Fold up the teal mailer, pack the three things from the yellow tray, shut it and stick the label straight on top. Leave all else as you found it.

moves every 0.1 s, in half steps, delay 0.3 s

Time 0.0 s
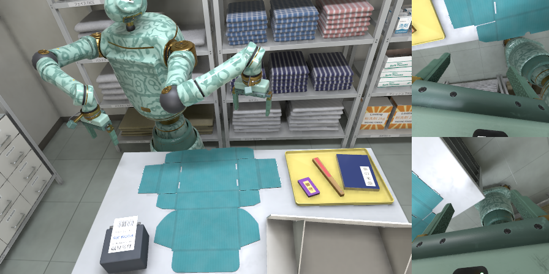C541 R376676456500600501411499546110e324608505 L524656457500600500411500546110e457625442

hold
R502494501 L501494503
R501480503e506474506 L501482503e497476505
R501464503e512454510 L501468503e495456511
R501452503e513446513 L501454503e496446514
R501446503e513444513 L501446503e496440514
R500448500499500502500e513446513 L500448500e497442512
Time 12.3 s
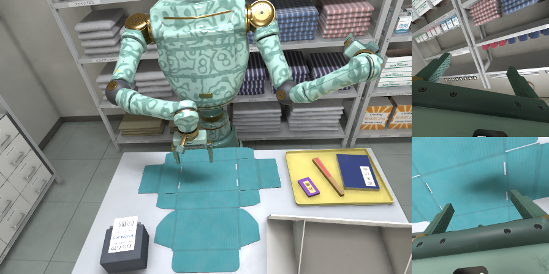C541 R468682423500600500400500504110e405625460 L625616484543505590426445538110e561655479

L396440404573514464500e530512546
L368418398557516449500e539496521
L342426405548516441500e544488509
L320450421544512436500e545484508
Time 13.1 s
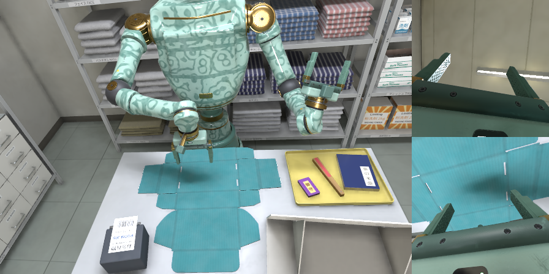C541 R468682423500600500400500504110e405625460 L580605450526412539405469493110e570665501

L305546495515494412500e559452479
L347548482518492421500e553452477
L393536463527492436500e545454482
L422528447535490446500e540458483
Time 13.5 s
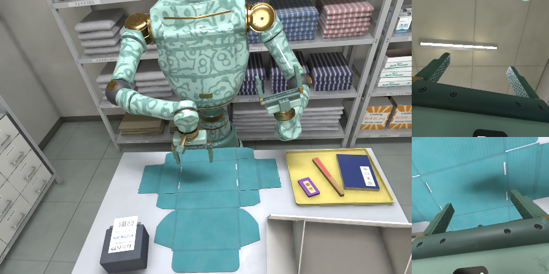C541 R468682423500600500400500504110e405625460 L535611445471406519404529495110e580659501

L440526437541486452500e536460485
L454534435544484457500e532462487
L466544435548484460500e531460489
L475554439551482459500e530460491
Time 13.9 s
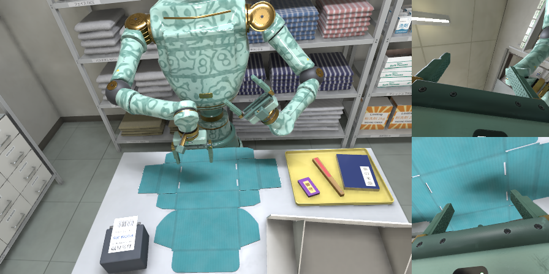C541 R468682423500600500400500504110e405625460 L508621438429429499429571500110e589650496

L488562445551480459500e528460494
L501570451551478462500e527462496
L516578458552476464500e527462496
L528584468552474464500
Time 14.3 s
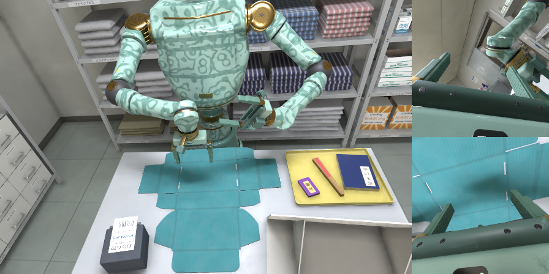C541 R468682423500600500400500504110e405625460 L500632424414460470453586521110e595643494

L539586477550472463500
L550586489548470462500
L559586500546470463500
L567582508545470465500
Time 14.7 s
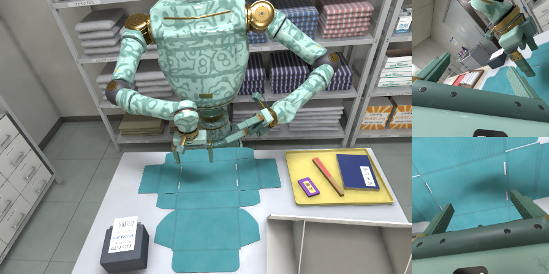C541 R468683423500600500400500504110e405625460 L503650415416500446470583547110e601635494

L567576518543470466500
L554568528541472470500e506478494
L530556534540478476500e496486483
L504544538539482480500e487500472
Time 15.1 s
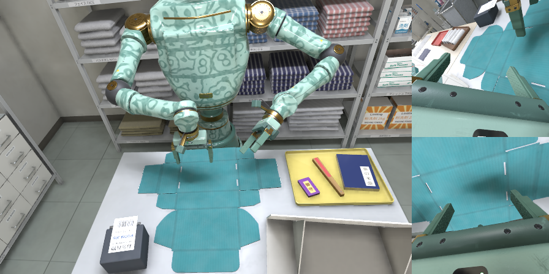C541 R468682423500600500400500504110e405625460 L516668414435542436477569569110e605628495

L478536545539488485500e478508464
L461526549538492486500
R500498500 L453518553533496486500
L453512558531502485500
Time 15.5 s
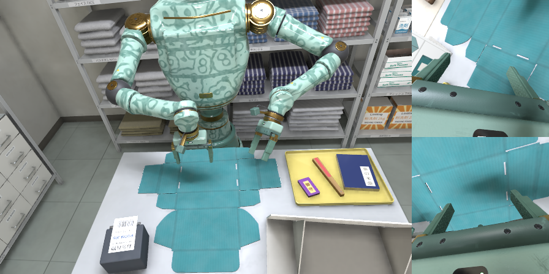C541 R468683423500600500400500504110e405625460 L524681421457571444474550583110e605626492

L461506556528504482500
L468502553525506483500
L473500552521510483500
L478496548518510480500
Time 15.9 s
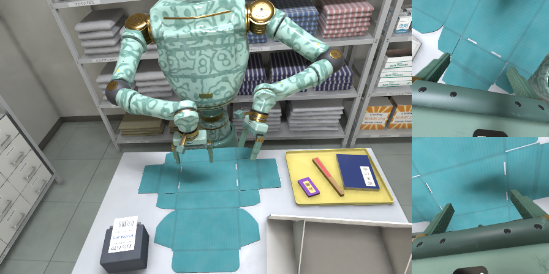C541 R468682423500600500400500504110e406625460 L515686433467587463475530592110e598628483

L483492544515510481500e465504470
L487490539512510482500e469504475
L492492535511512483500e470500476
L495492530508512484500e475496476
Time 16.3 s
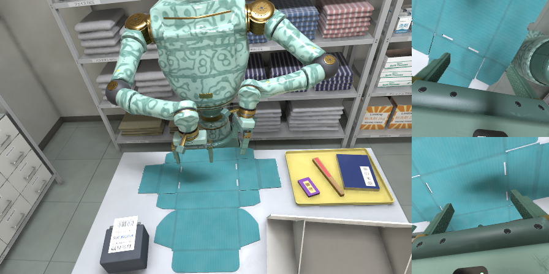C541 R468682423500600500400500504110e406625460 L509686444478595479484518597110e590629475

L496490524504510486500e477496480
L497490519503510488500e479496484
L498492518505508489500e481496485
L500492514504506491500e484498487
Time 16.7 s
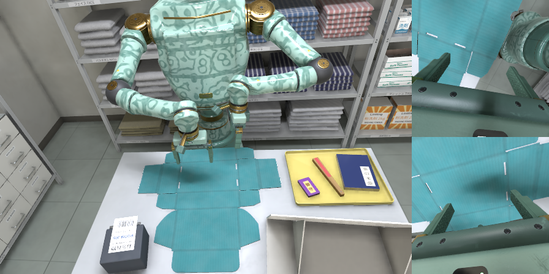C541 R468683423500600500400500504110e406625460 L507684451489599488494511599110e584629469

L499494509500506493500
L498494506501506496500
L501496506501504496500
L501498503
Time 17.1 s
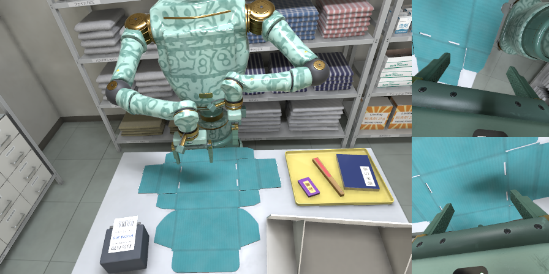C541 R468683423500600500400500504110e406625460 L506682455497600491501509600110e580628466

hold
hold
R504540493494500501500 L481528507486500500460
R507580485490500501500 L462556514471500500460
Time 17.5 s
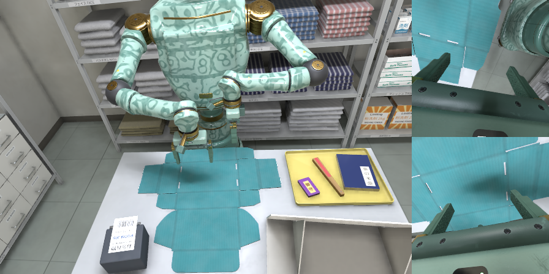C541 R468682423500600500400500504110e406625460 L506682456500600491504509599110e578627465

R507596485490498501500 L454566515465498499460
R507590485488498500500 L457560515467498500470e451566521
R505564492 L472538510478500500500
R504534498496498499500
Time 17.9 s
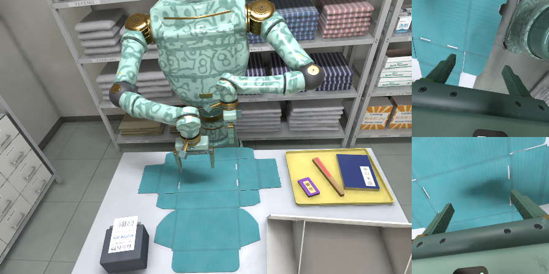C541 R469691421500600496400500504110e408630462 L502688457500598481505519598075e574633466

R500520500
R500518500
hold
R499512502
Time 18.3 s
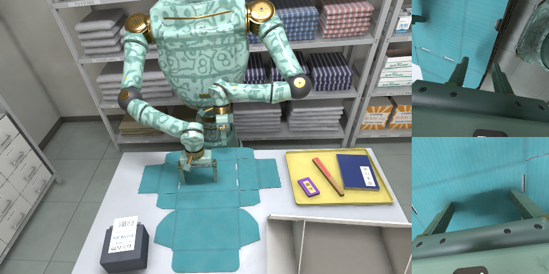C541 R470705419500600491400500503110e412636465 L496696459501594465504535594045e567642468

hold
hold
R500514500501500503500 L501526496
R500516500501500506500 L499550490
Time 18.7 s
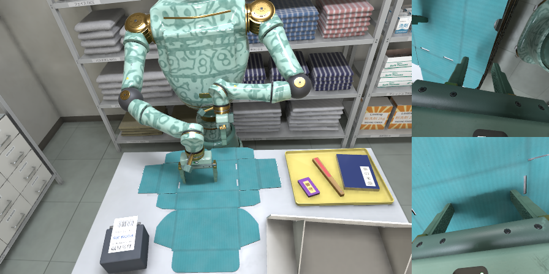C541 R470706419500600491400501503110e412637465 L496696459500594465504535594045e567642468

L499550490
L501536491
L500518488499500502500
L499502483
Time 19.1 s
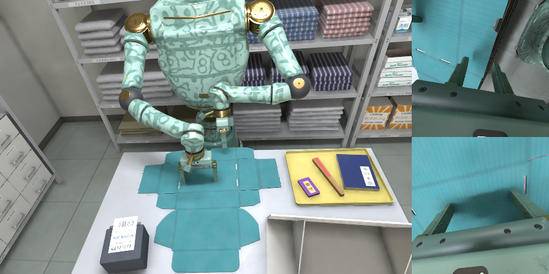C541 R470706419500600491400500502109e413637465 L496702458501594465504535594045e567644470

L499488483
L500476488
L500466488
L500458481
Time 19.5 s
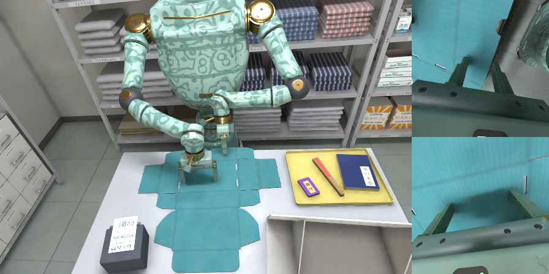C541 R470706419500600491400500502109e412637465 L496706456500594465504535594045e567645471

L500452471500502507500
L498452463500504512500
L497456453498504513500
L497464446498504513500
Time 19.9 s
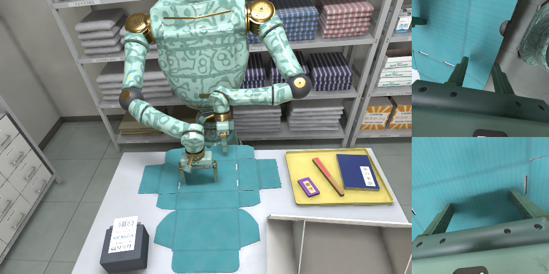C541 R471706418500600491400501502109e413637465 L496700454500594466504534594046e568642469

R498516503501500506500 L498474441498504513500
L499484442498504513500
L498494444501504513500
L498502444506504513500
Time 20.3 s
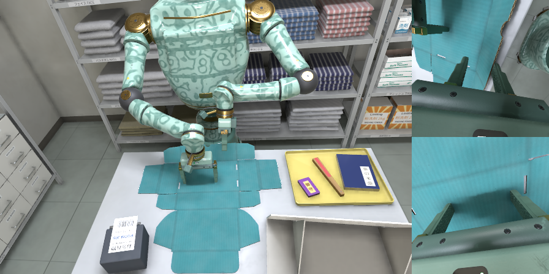C541 R471706418500600491400500503109e413637465 L496691446490594467504534594046e573636467

L500512445510504514500
L501522448511502512500
L501528455512502510500
L501532462511502509500
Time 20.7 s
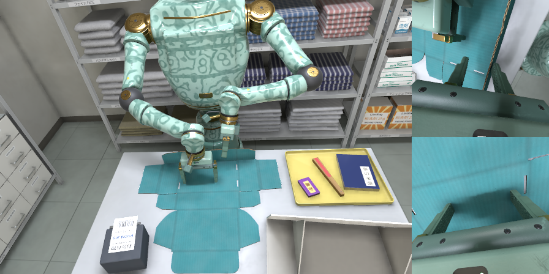C541 R471706418500600490400500503109e413637465 L495689435480593470504531595046e576634467

L501532472510502507500
L501532479507500504500
L500536481503500502500
L501538484
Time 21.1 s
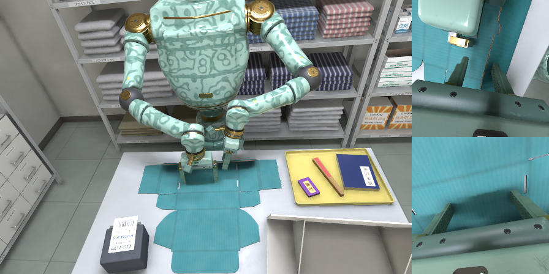C541 R471706418500600490400500503109e413637465 L495694426472594480504522598046e575634467

L502540487
L502540489495498497500
L502540489
L501540491
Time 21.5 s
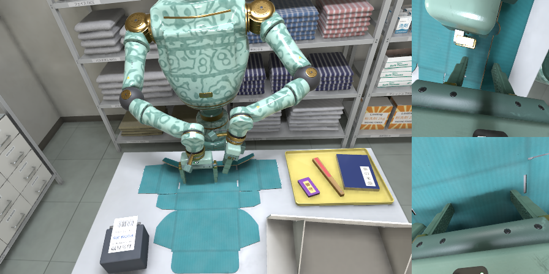C541 R471706418500599490400500504110e413637465 L495697424469594487504516599047e574635467

hold
R498516503 L501530496
hold
hold
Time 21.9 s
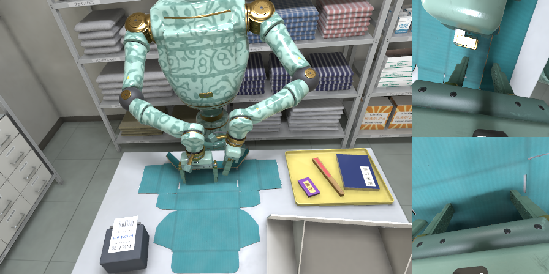C541 R471706418500599490400500504110e413637465 L495699423470594486504516599045e573636466

hold
L501524498
hold
hold
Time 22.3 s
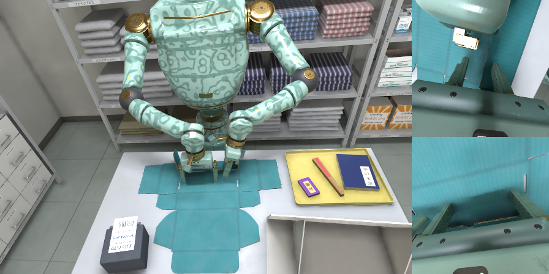C541 R471706418500600490400500504110e413637465 L495700423470594485504517598045e573636467

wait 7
L501520498
L502510501
L502496504
L501482513494500498500
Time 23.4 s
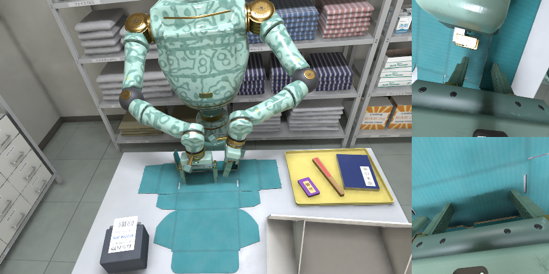C541 R471706418500600490400500504110e413637465 L495700423470594485504517598045e573636467

L502468523491500496500
L503462533492498495500
L502462537494498491500
L502464544499498490500
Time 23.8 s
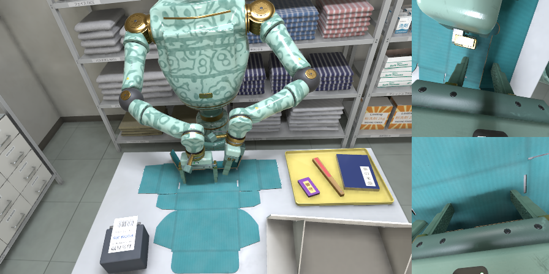C541 R471706418500600491400500504110e412637465 L495697424470594483504519598045e574635467

L505468551504498486500
L524468566511498483500
L545470584515498481520
L559482593516498482500
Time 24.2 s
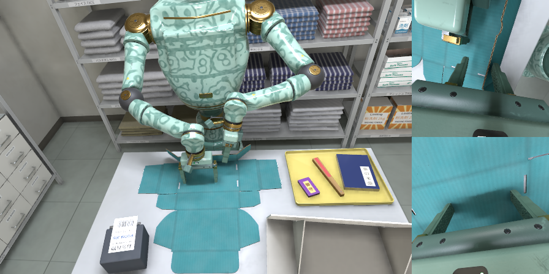C541 R471706418500600491400500504110e413637465 L495689432476595479504523597045e577632466

L562496595518498483500
L559504589518498483500
L552508577515498484500
L542508561511500486500
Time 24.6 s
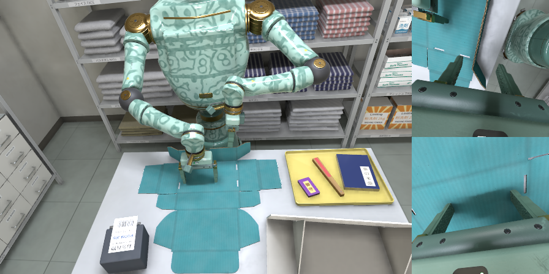C541 R471706418500600491400500503110e413637465 L503683449488598487504514599065e581626466

L532506542509500489500
L518504524
hold
hold
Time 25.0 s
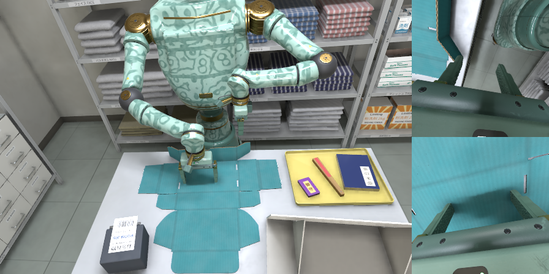C541 R471706418500600491400500503110e413637465 L514684466499600496504504600065e587624469

hold
L502536497
L503570492
L497582486
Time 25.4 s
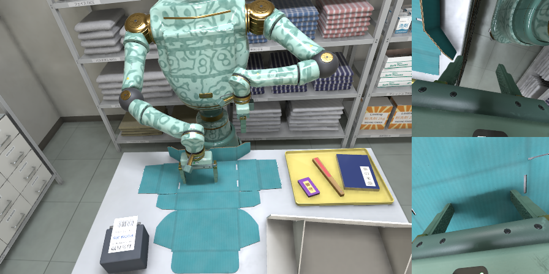C541 R471706418500600491400500503110e413637465 L517685469501600499504501600065e588623470

L493572478500502500500
L508546462499502504500
L528518446499500509500
L532504440501500510500
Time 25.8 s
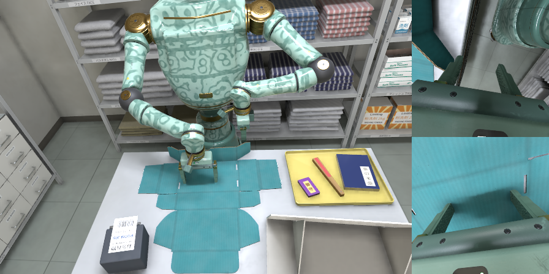C541 R471706418500600491400500503110e413637465 L516699466501600499504500600065e587630472

L522502440501500510500
L509500446499500509500
L498500451499500509500
L489500455501500510500
